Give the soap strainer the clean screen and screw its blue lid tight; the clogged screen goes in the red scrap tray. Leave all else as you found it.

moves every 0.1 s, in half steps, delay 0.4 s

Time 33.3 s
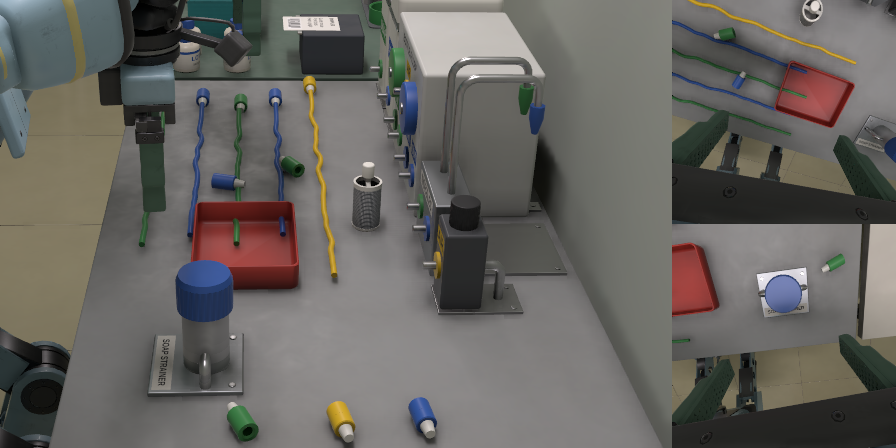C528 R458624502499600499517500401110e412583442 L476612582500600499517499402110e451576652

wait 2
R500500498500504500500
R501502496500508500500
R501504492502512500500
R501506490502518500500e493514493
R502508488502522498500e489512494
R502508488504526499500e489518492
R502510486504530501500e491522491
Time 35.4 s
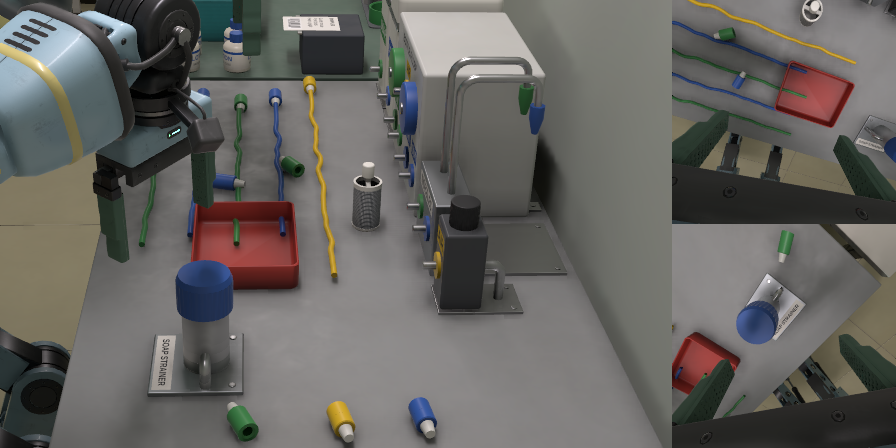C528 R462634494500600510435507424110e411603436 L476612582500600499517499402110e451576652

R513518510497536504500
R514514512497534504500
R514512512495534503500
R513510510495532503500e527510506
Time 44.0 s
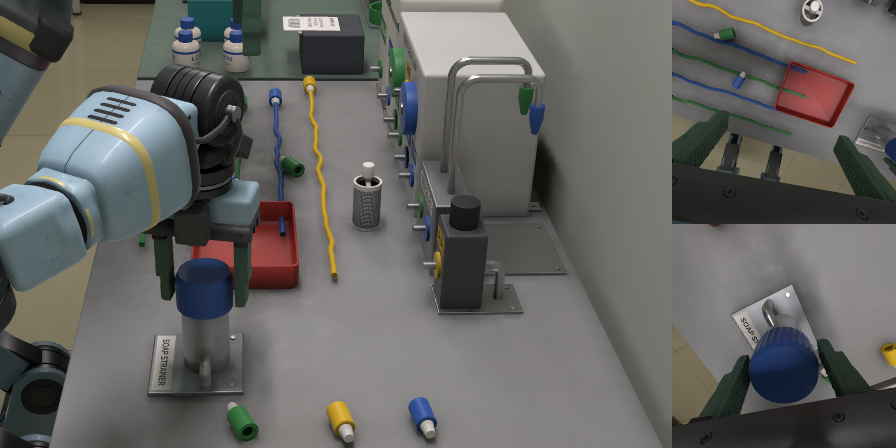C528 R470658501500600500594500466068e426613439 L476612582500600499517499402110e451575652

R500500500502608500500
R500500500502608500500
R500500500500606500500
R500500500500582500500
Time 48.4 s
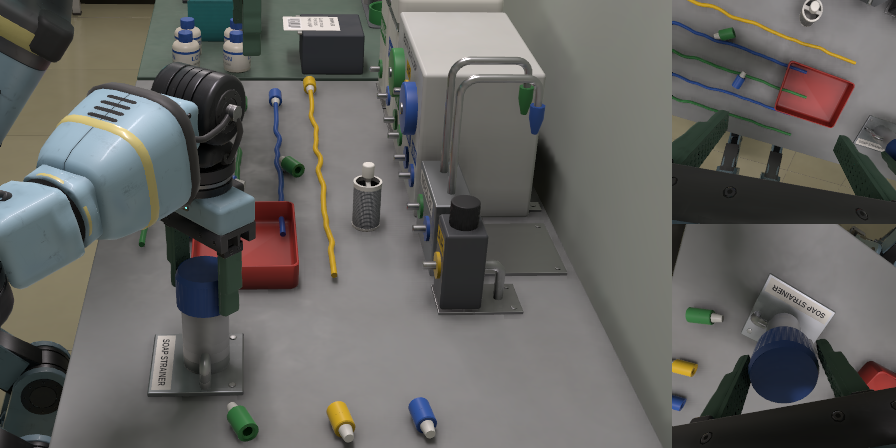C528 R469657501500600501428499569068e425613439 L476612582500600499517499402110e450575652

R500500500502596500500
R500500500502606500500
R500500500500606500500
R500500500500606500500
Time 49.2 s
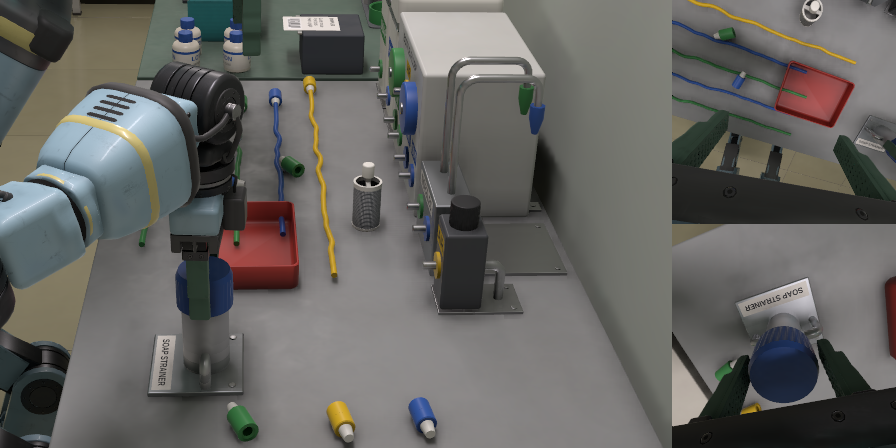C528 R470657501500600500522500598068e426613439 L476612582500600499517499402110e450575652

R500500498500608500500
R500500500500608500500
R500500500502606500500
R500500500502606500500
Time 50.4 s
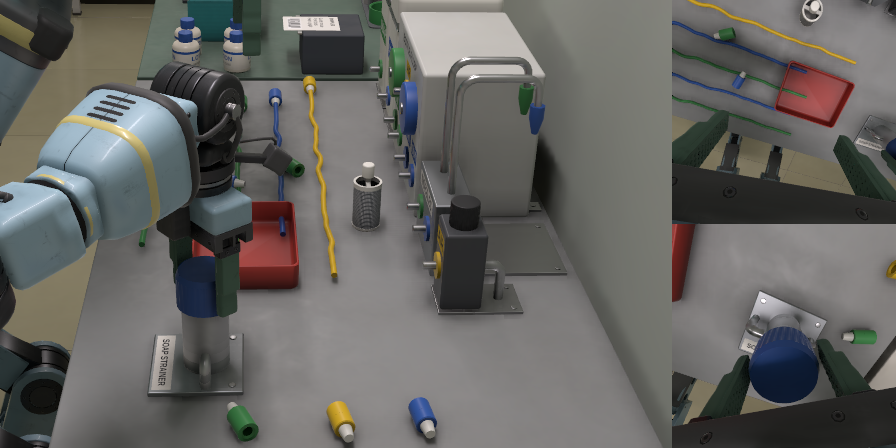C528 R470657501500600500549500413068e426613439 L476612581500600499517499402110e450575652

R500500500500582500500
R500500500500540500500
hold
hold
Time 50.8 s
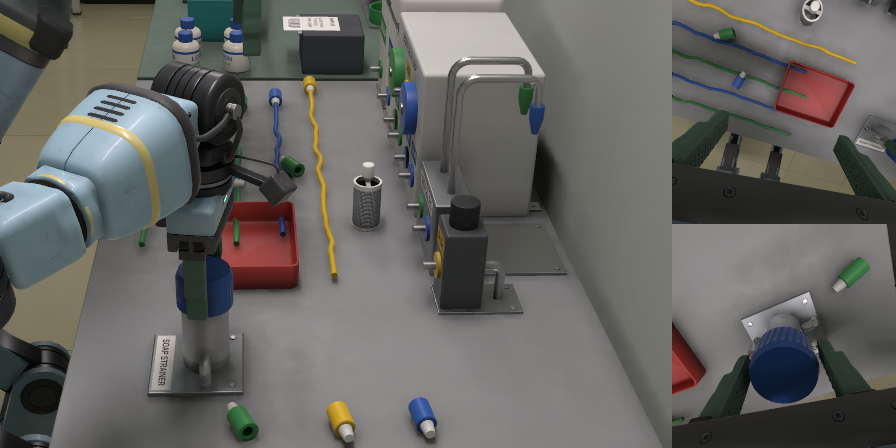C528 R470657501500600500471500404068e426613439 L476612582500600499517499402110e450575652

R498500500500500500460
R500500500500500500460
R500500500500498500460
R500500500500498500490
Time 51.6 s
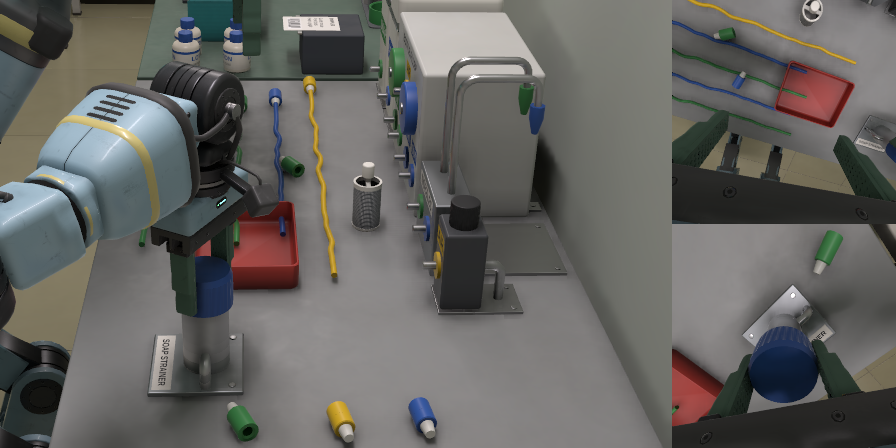C528 R470657501500600500455500411057e426613439 L476612582500600499517499402110e450575652

R500500500498394500500
R500500500498394500500
R500500500498392500500e500494500 Le498500500
R500500500498392500500 Le502508498
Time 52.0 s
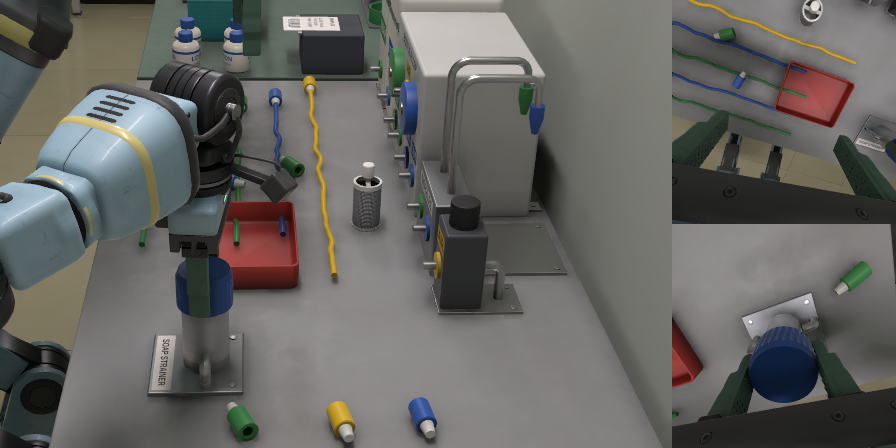C528 R470657501500600500516500401057e426613439 L476612582500600499517499402110e450575652

R500500500498386500500
R500500500498390498500
R500500500498394498500
R500500500498392498500
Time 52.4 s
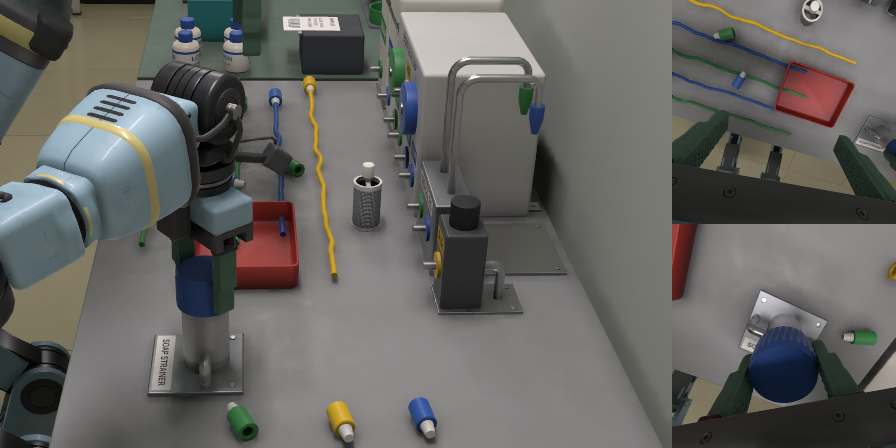C528 R470657501499600501581501441057e426613439 L476612582500600499517499402110e450575652

R500500500498392498500
R500500500498394498500
R500500500498394498500
R500500500498394498500
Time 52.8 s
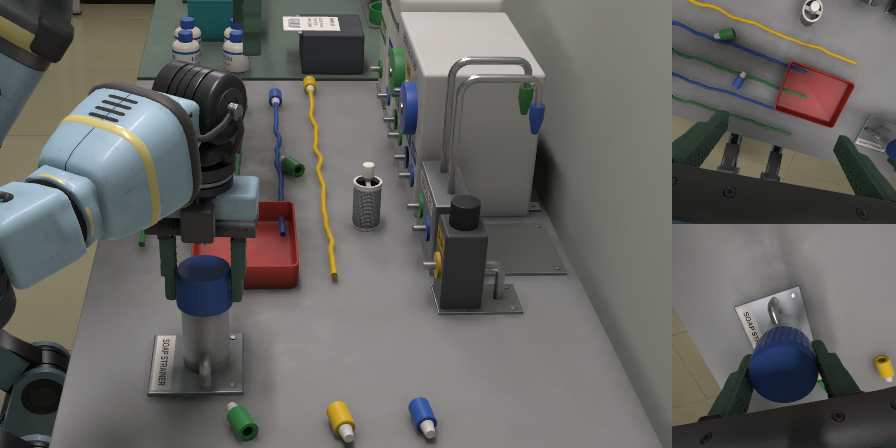C528 R470657501499600500598501519057e426613439 L476612582500600499517499402110e451576652

R500500500500394498500
R500500500500394498500e496494497
R500500500500394498500
R500500500500394500500
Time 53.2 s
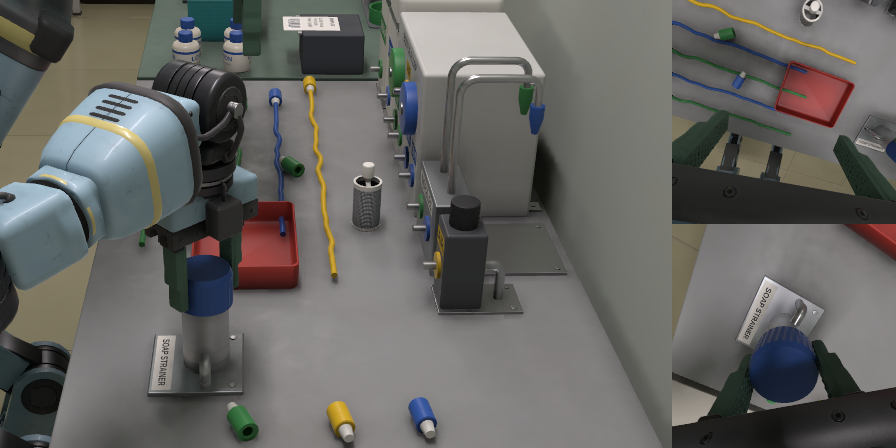C528 R470657501499600500554501584057e426614439 L476612582500600499517499402110e451576652

R500500500500394500500
R500500500500392500500
R500500500498416500500
R500500500498460500500
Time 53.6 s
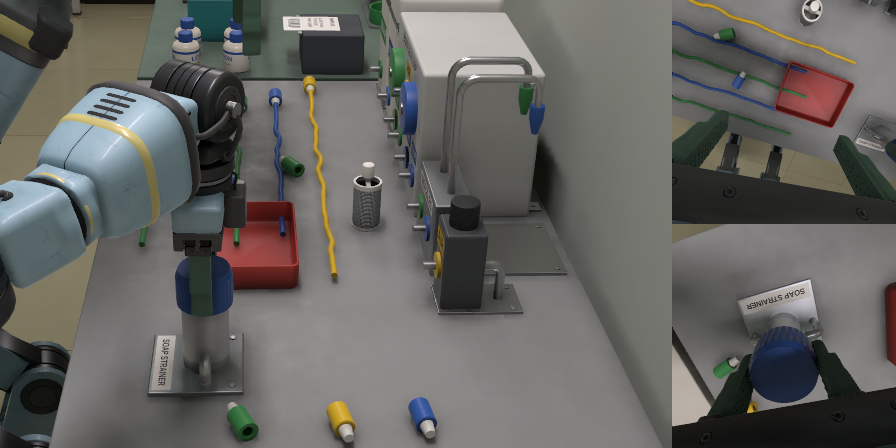C528 R470657501500600500478500598057e426613439 L476612582500600499517499402110e451575652

hold
hold
R500500500500500500510
hold
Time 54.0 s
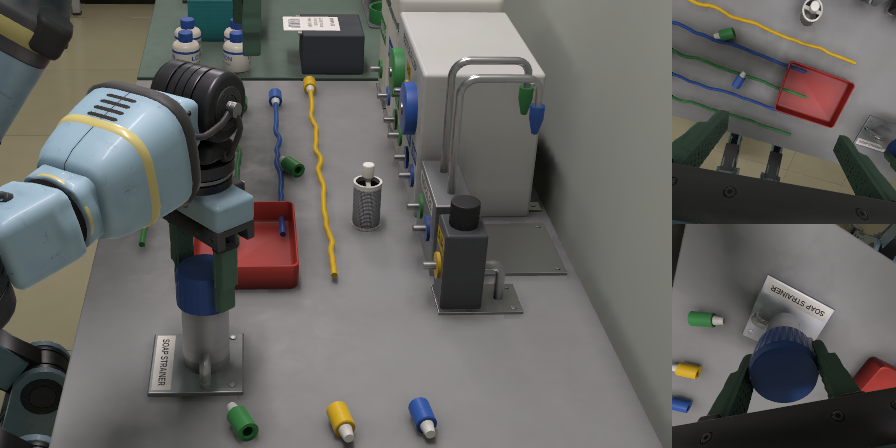C528 R470657501500600500428500569057e426613439 L476612581500600499517499402110e451575652

hold
hold
R500500500498508500500
R500500500500546500500
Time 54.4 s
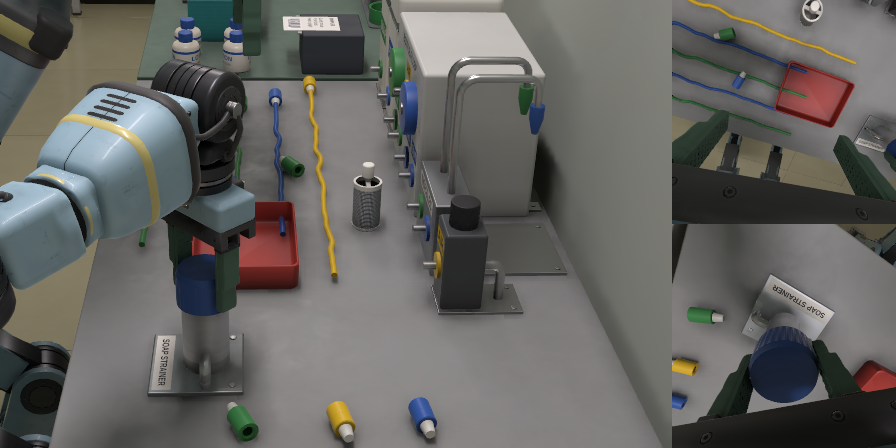C528 R470657501500600500428499569067e426613439 L476612582500600499517499402110e451575652

R500500500500584500500
R500500500500602500500
R500500500500606498500
R500500500500608498500
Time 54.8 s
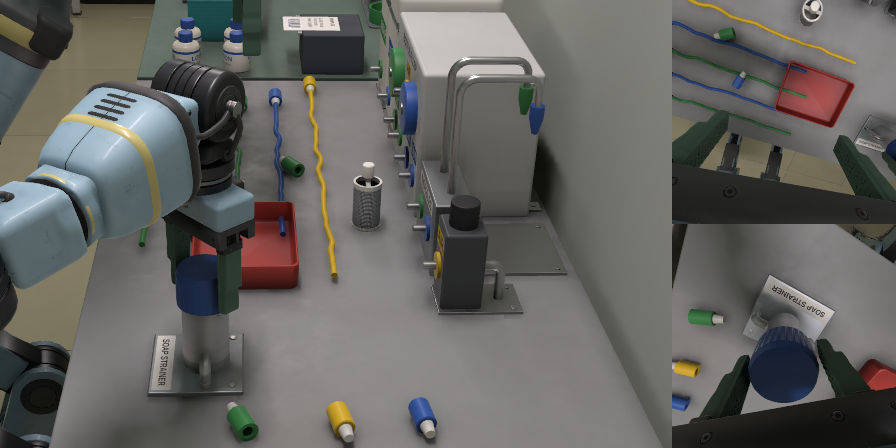C528 R470657501500600500439500579067e426613439 L476612582500600499517499402110e451575652

R500500500502608500500
R500500500502606500500
R500500500500606500500
R500500500500606500500
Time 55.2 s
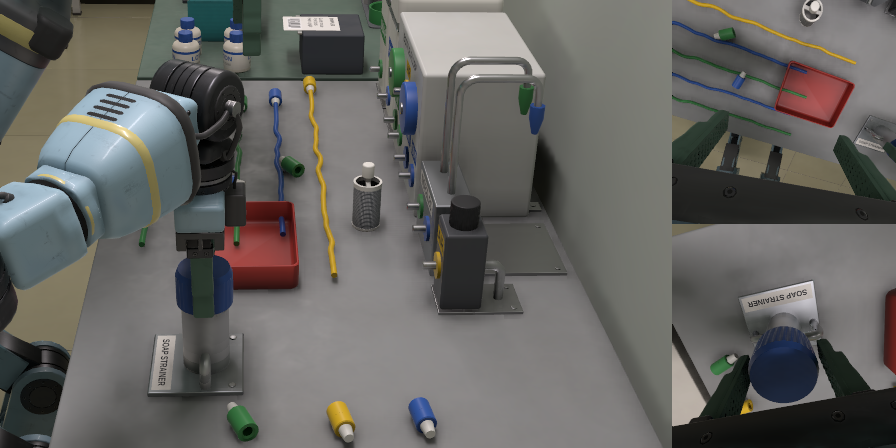C528 R470657501500600499512501599067e426614439 L476612582500600499517499402110e451575652

R500500500502606500500
R500500500502606500500
R500500500500606500500
R500500500500606500500
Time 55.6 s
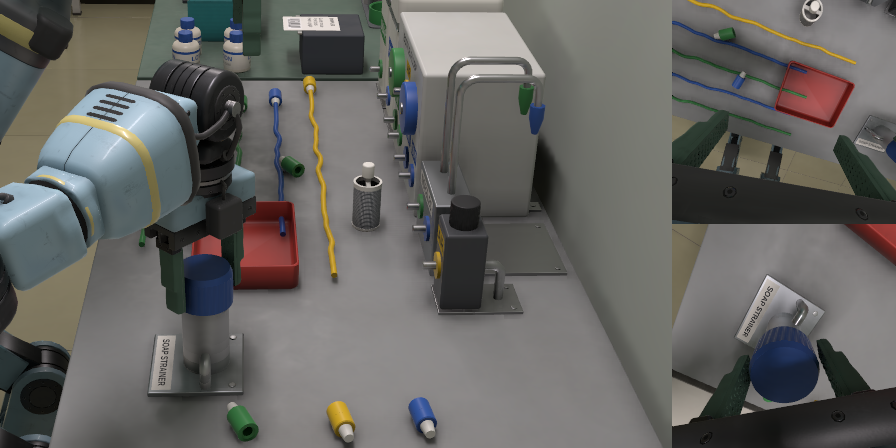C528 R470657501500600499580500560067e426614439 L476612582500600499517499402110e451575652

R500500500502606500500
R500500500502606500500
R500500500500608500500e498494500 Le500500498
R500500500500606500500
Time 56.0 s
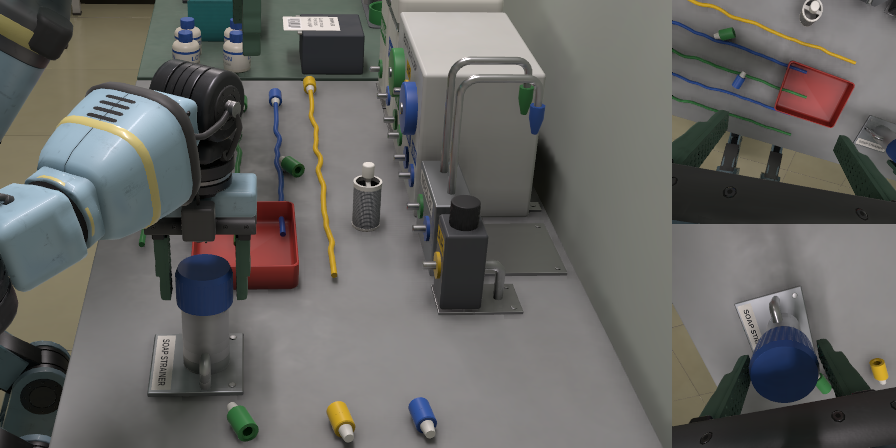C528 R470657501500600499599500484067e426614439 L476612582500600499517499402110e451575652

R500500500502606500500
R500502500502606500500
R500500500500606500500
R500500500500606500500
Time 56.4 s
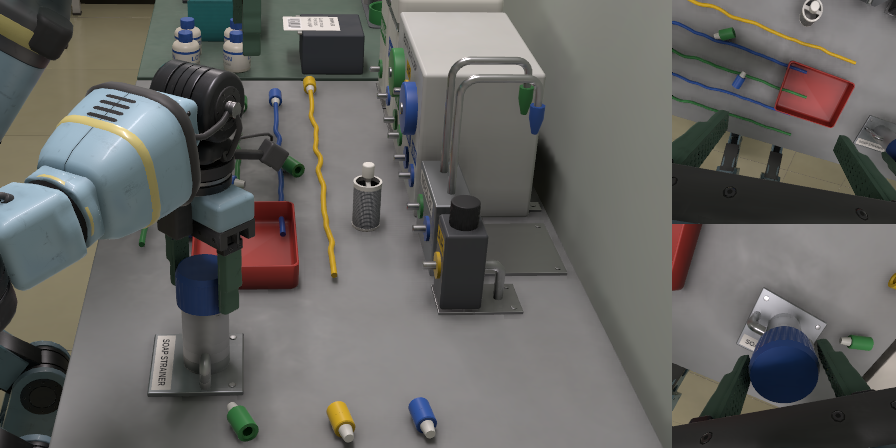C528 R470656501500600500557499418067e426613439 L476612582500600499517499402110e451575652

R500500500502598500500
R500500500502562500500
R500500500500522500500
hold
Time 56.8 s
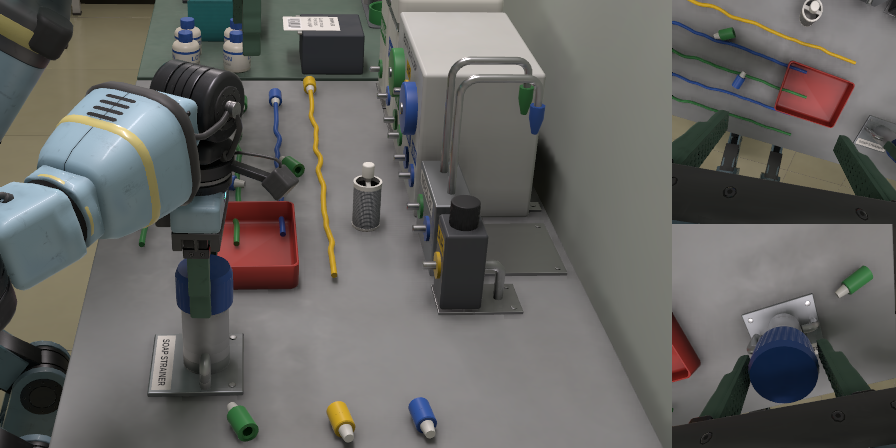C528 R470657501500600499480499402067e426613439 L476612582500600499517499402110e451575652

R500500500500500500460
R500500500500500500460
R500500500500500500460
R500500500500498500490
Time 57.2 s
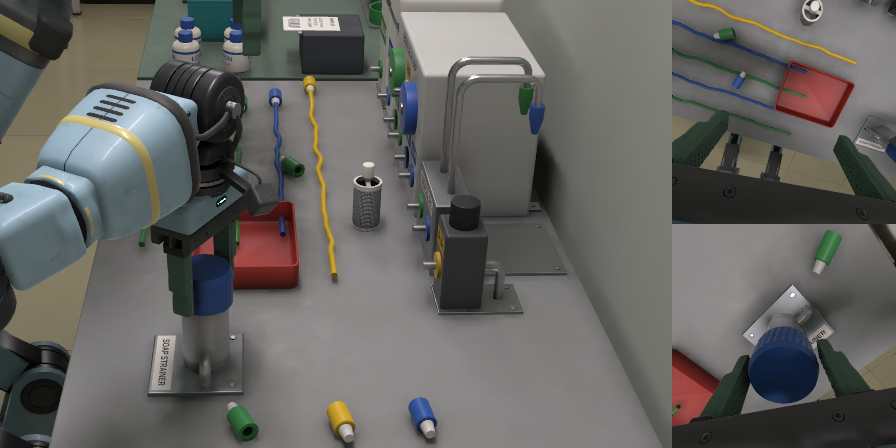C528 R470657501500600500454500411067e426614439 L476612582500600499517499402110e451575652

R500500500500492500490
R500500500500456500490
R500500500500416500500
R500500500498398500500
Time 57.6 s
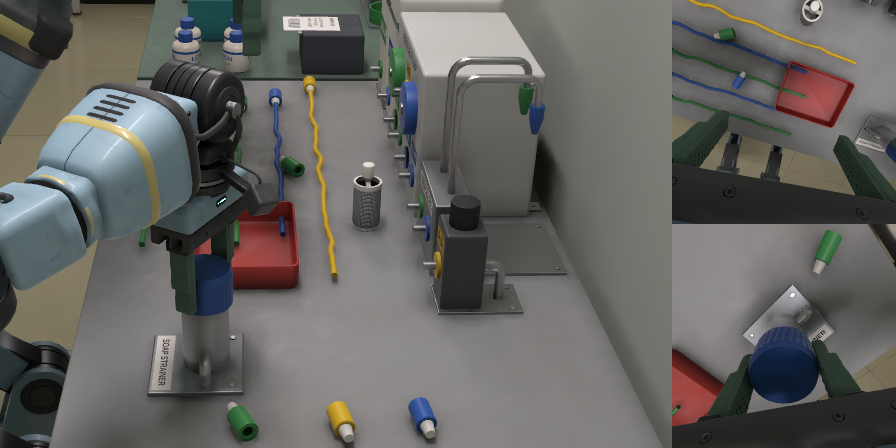C528 R470657501500600500455500411058e426614439 L476612582500600499517499402110e451575652

R500500500498392500500
R500500500498392500500
R500500500498394500500
R500500500498394500500
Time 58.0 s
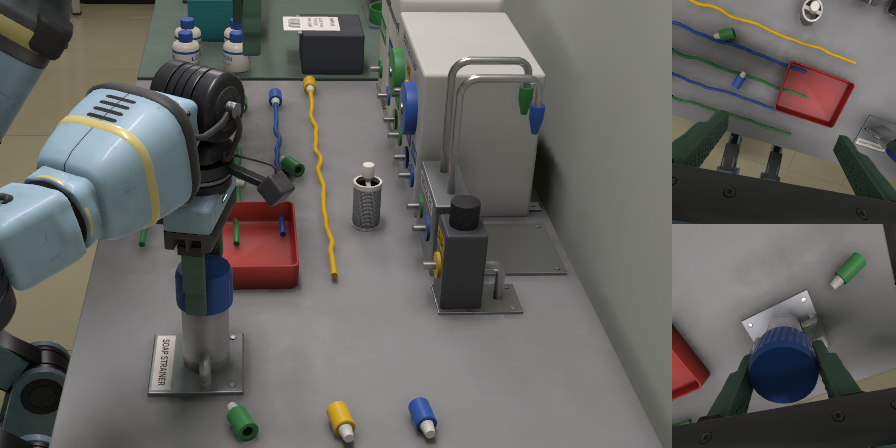C528 R470657501500600500505500400058e426614439 L476612582500600499517499402110e451575652

R500500500498394500500
R500500500498394498500e502494500
R500500500498394498500
R500500500498392498500
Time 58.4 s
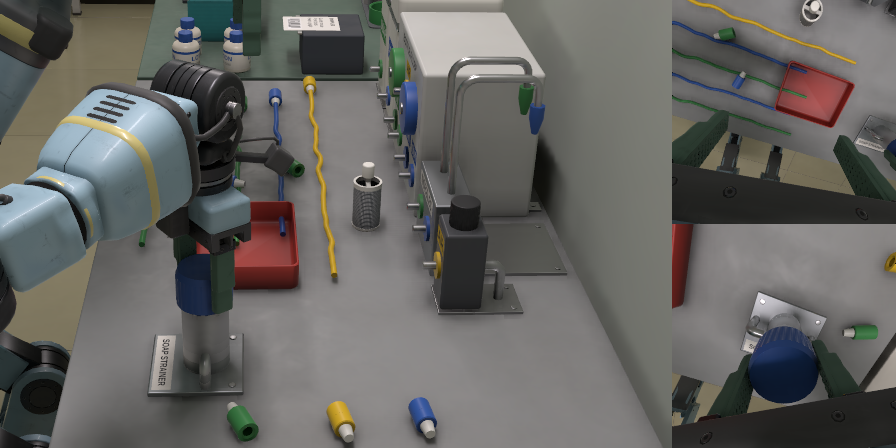C528 R470657501500600500576501435058e426614439 L476612582500600499517499402110e451575652

R500500500498394498500
R500500500498394498500
R500500500498394498500
R500500500500394498500
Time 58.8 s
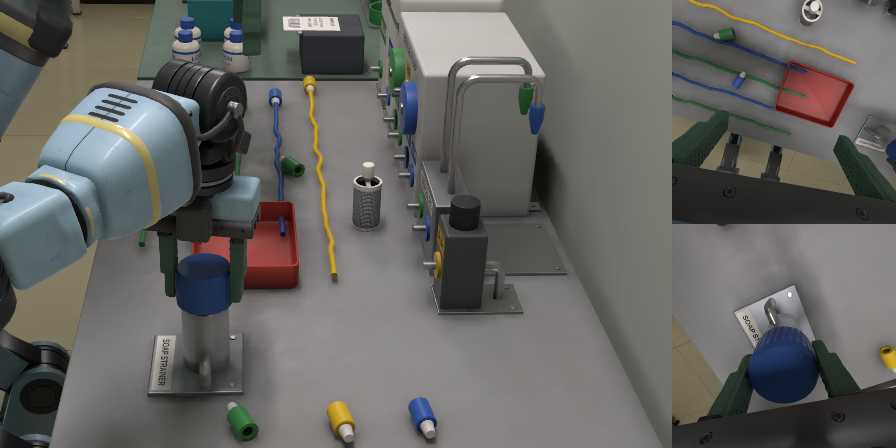C528 R470656501499600500600501509058e426613439 L476612582500600499517499402110e451575652

R500498500500392498500
R500498500500394498500
R500496500500394498500
R500496500500394500500
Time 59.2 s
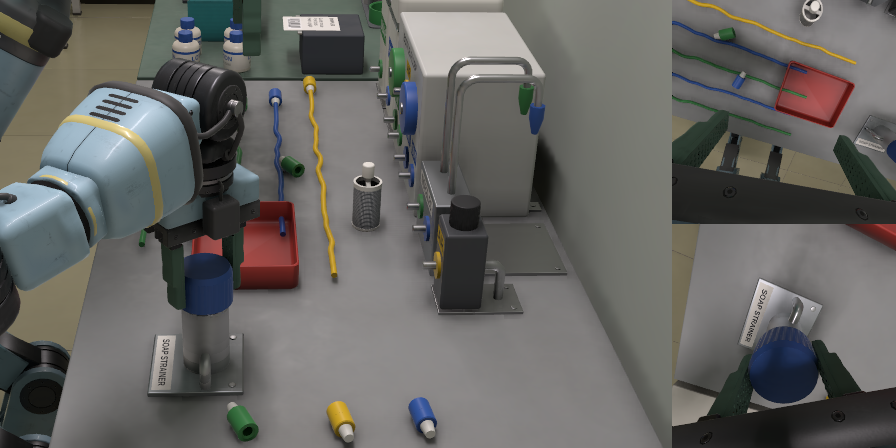C528 R470656501499600499563501578058e427614439 L476612582500600499517499402110e451575652

R500494500500394500500
R500492500500394500500e498492500 Le498500500
R500492500500400500500
R500492500500434500500
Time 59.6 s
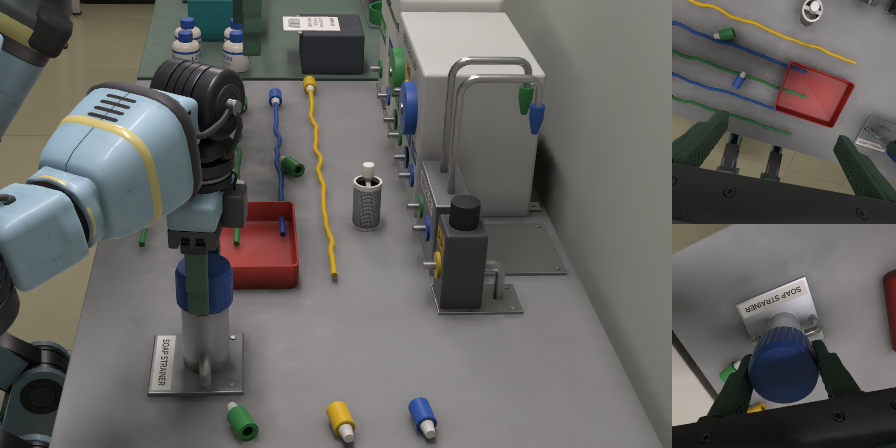C528 R470656501500600499487501599058e426614439 L476612582500600499517499402110e451575652

R500496500500476500500
hold
hold
R502468500 L493500533
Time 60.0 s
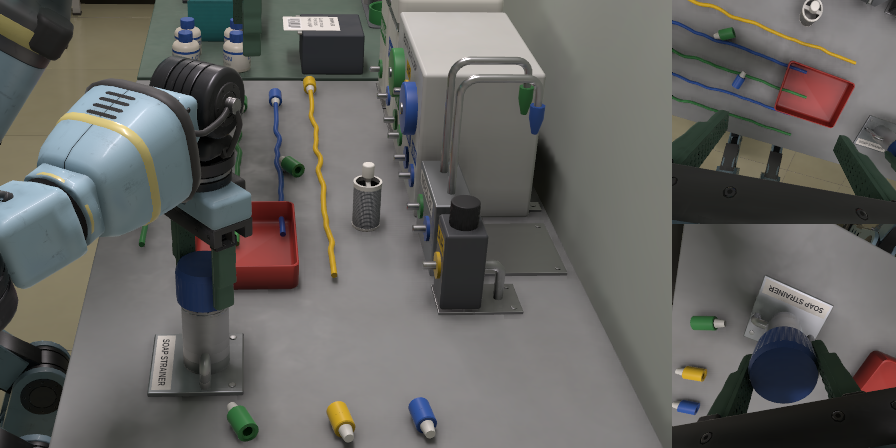C528 R470655501500600500429500571058e426613439 L476612582500600499517499402110e450575652

R506438503500506500500 L486500567
R517444511500528500500 L480500592
R529466512500556502500 L477500604
R533486511500576502500 L476500608
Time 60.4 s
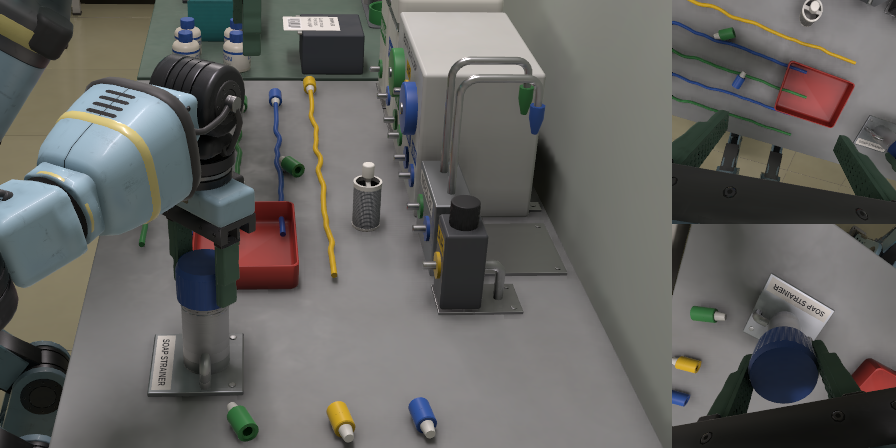C528 R470653501500600500428500569058e427613440 L476612584500600500517500402110e450575655

R533496511500586500500e530498515 L476500608e460512593
R536502513500588500500e530498515 L476498608e452512592
R540504514500590498500e534502517 L477498604e451516584
R542510514500590500500e534504519 L481500586502500502500e458516565
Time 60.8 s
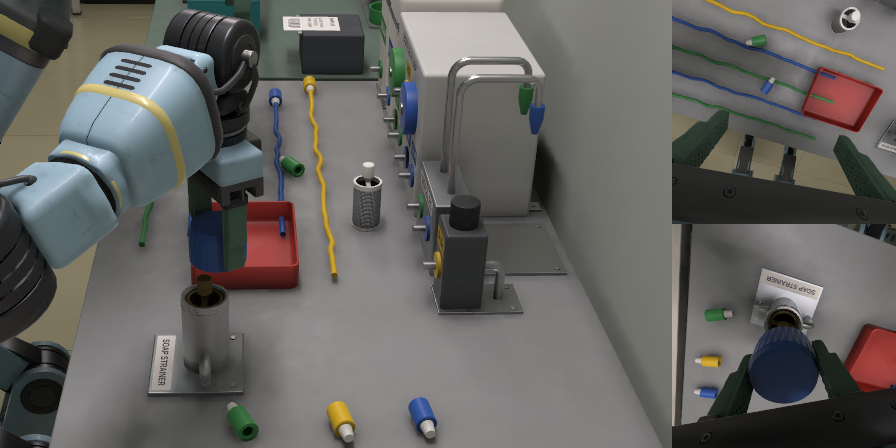C528 R475644503500600500458500591058e435613443 L471612606501600499517499402110e445578675

R542512514500590500500 L487500563
R542512514500590500500 L493500533
R538514514500590500500
R535516511500590498500 L500500500
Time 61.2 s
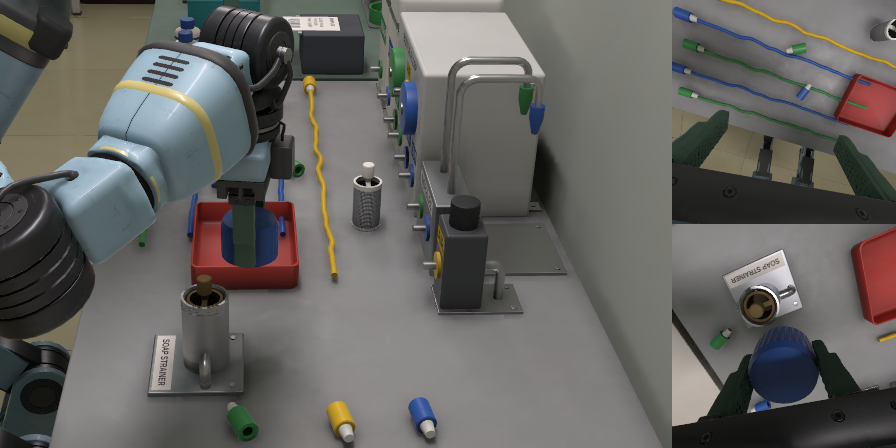C528 R484645506500600500524500597058e442613447 L466612627500600499517499402110e435581693

R531518511502590498500
R529518510502590500500e516502513
R529520510500590500500e516500513
R529520510500590500500e518504515
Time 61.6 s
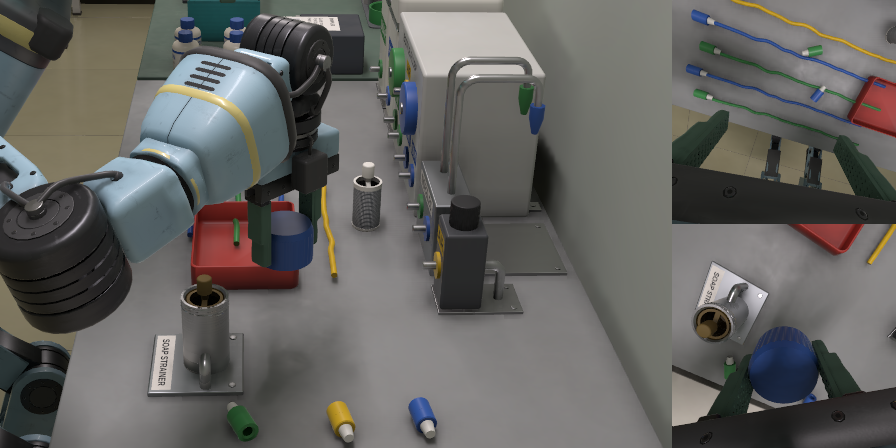C528 R492648509500600499580501560058e448615451 L465612632500600500517500402110e432583697

R529524512500590500500e518508515
R529526510500590500500e514508512
R529526510502588500500
R525524510502588498500
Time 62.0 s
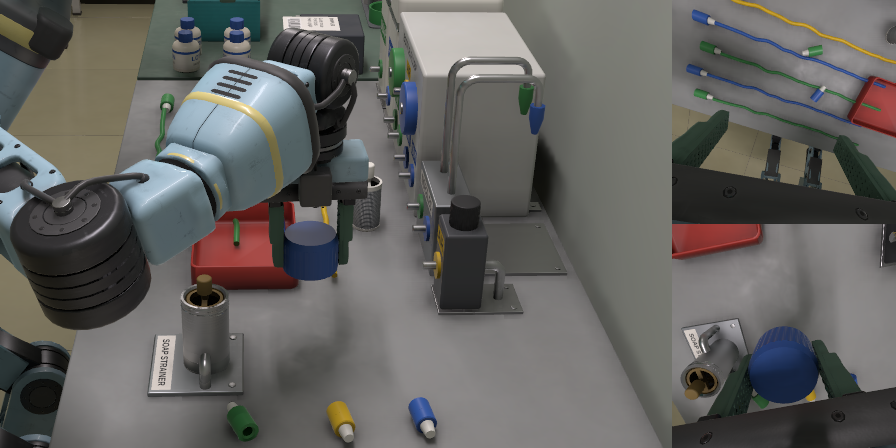C528 R499653512500600500600500496058e452616454 L465612632500600500517500402110e432582696

R521524507500586500500
R523534507500574500500
R523550509500554500500
R517568507500530500500
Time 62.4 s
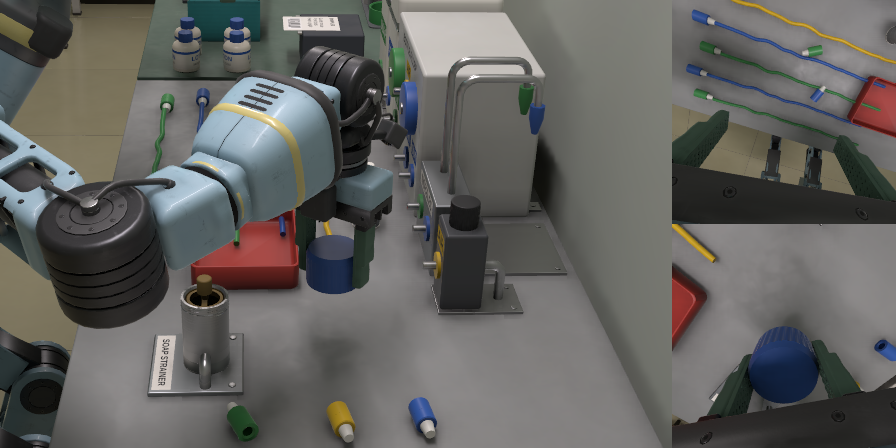C528 R505659514500600500575500434058e455618457 L465612632500600500517500402110e432582696

R508572503e498520500
R502554500
R502530498
R500512500
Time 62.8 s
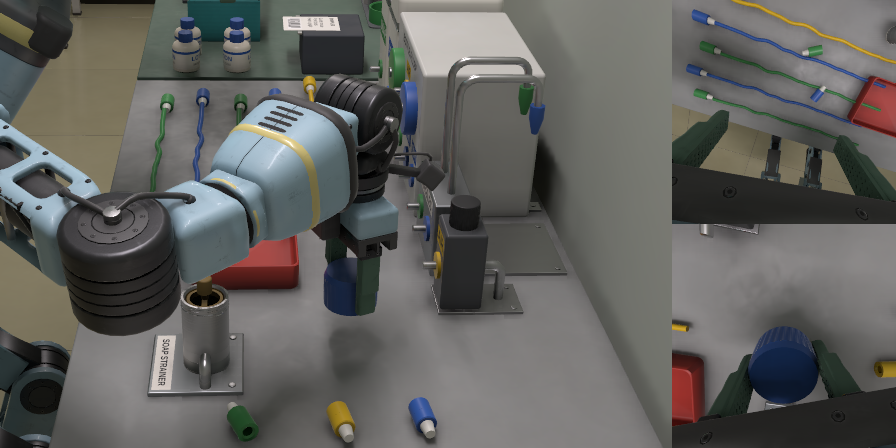C528 R509669515500600499542500409058e457622460 L465612632500600500517500402110e432582696

hold
R500500500
hold
R500500500500500500517
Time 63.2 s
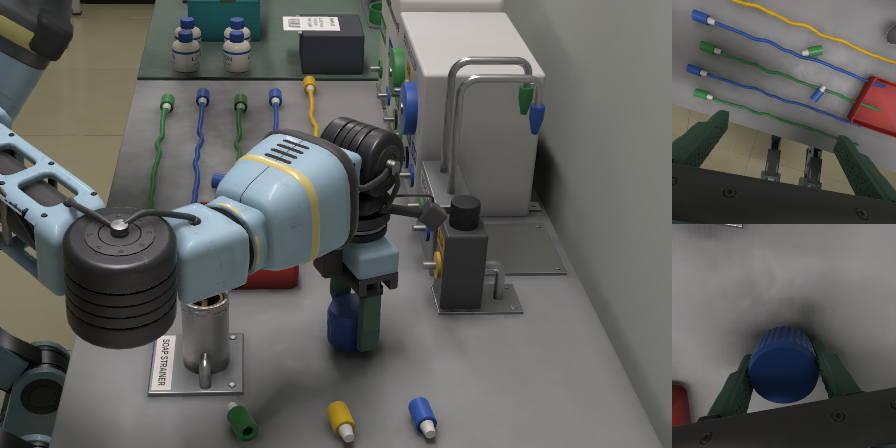C528 R509678515500600500542500409058e457625459 L465612632500600500517500402110e432583696

hold
hold
hold
R500494500
R500466500
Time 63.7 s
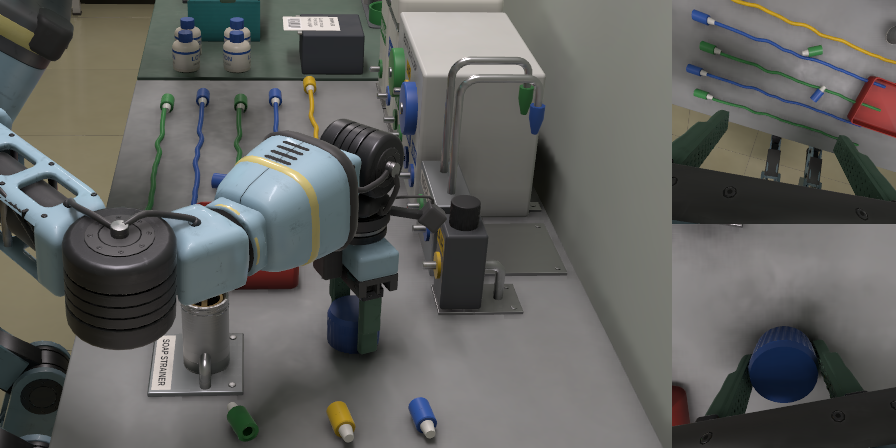C528 R509678515500600500542500409074e457625459 L465612632500600500517500402110e432583696

R496436499
R483416493
R465408489
R442418479
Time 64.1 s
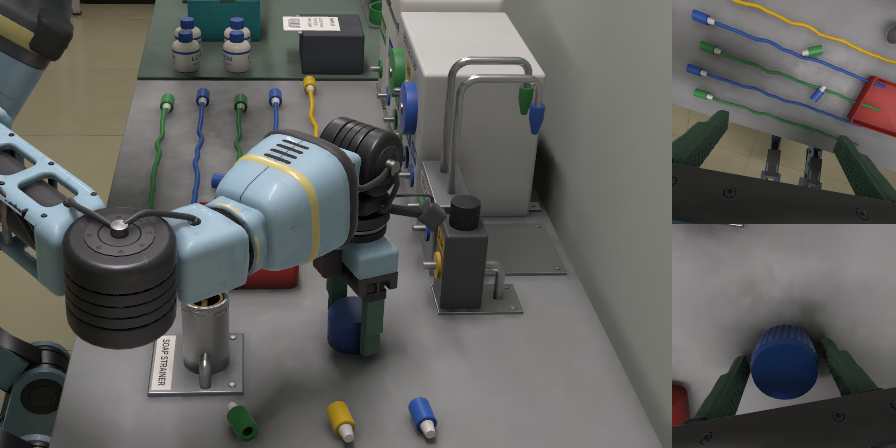C528 R509675515500600500542500409075e457624459 L465612632500600500517500402110e432583696

R423434472500500500491e455468461
R412446469
R406458466500500502467
R402472465
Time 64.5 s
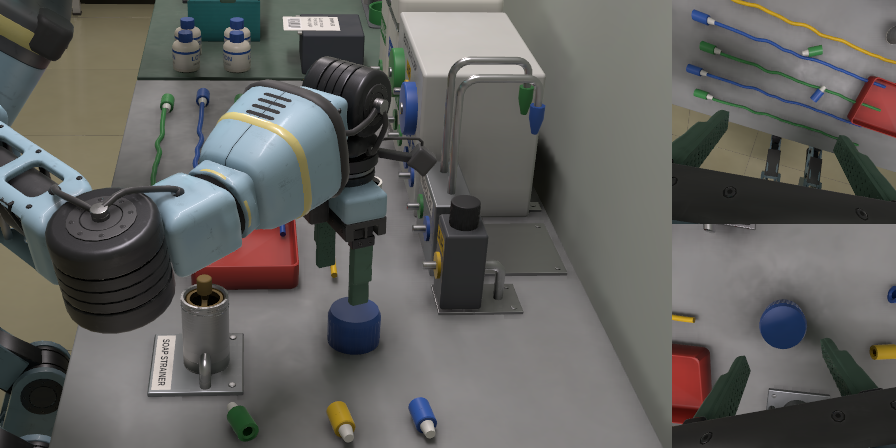C528 R502656513500600500542500409075e454618456 L465612632500600500517500402110e432583696

R404488466500500502481
R421520472
R446548480
R473550490
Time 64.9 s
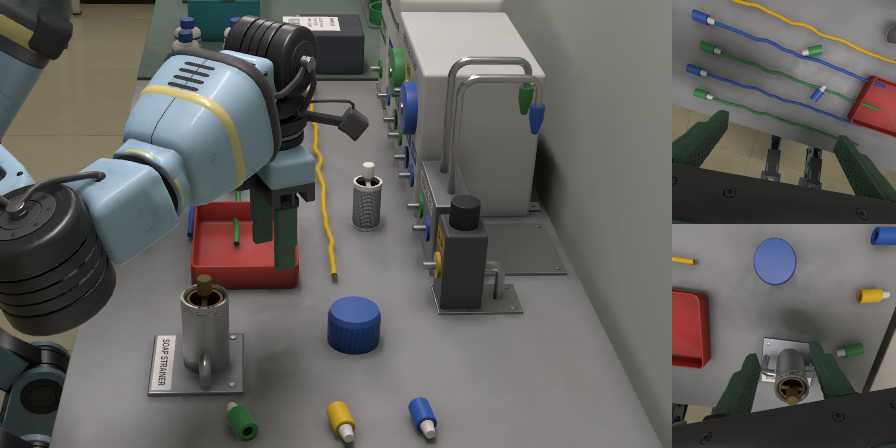C528 R482646506501600500542500409039e440613446 L465612632500600500517500402110e432582696

R492538497
R500522500
hold
hold
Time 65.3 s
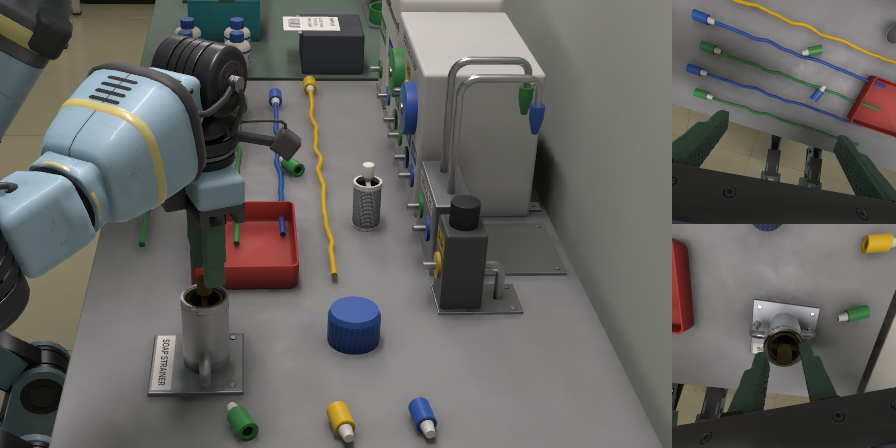C528 R470653501500600500542500409032e427613439 L465612632500600500517500402110e432582696

R500500500500500500467
hold
hold
hold
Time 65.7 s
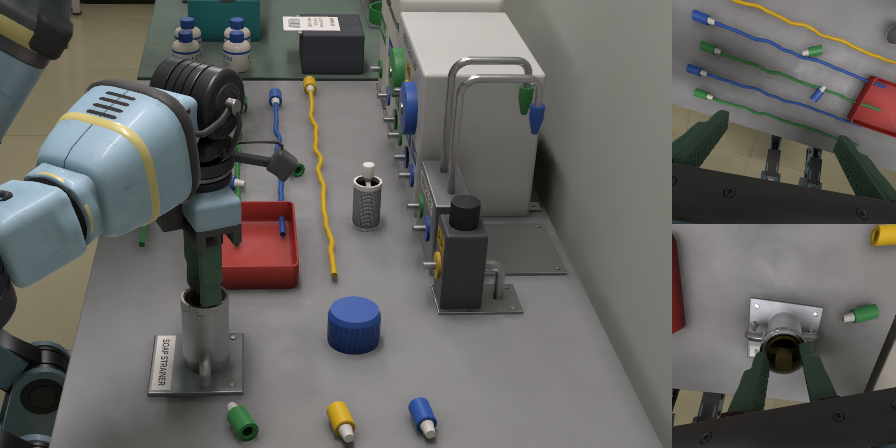C528 R469656501500600500542500409032e426613439 L465612632500600500517500402110e432582696

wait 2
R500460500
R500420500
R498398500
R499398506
